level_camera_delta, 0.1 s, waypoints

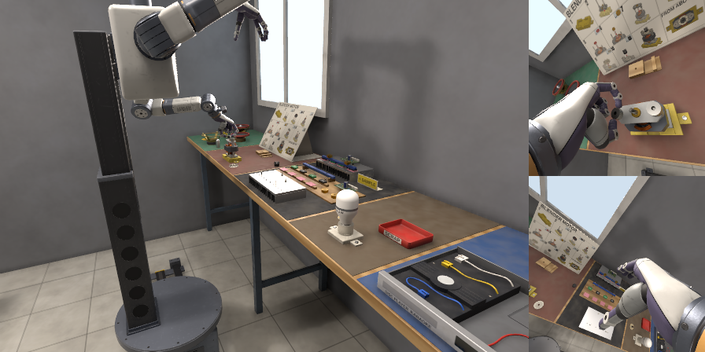R -55 -135 1350, 0 100 0, 91 0 40, 96, tips 15 -12 123, 21 106 124, 4 106 125, -13 107 122, -28 104 102. L -203 326 1643, -2 100 3, -69 1 -72, 5, tips 5 -33 106, 30 -61 107, 7 -44 69, -10 -41 63, -21 -40 56. Camera 1237, -1 31 95, 100 3 0

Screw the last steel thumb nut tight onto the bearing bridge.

R500500500 L500500499499500499508t512505500i489493501m500500499r500500500l500500499
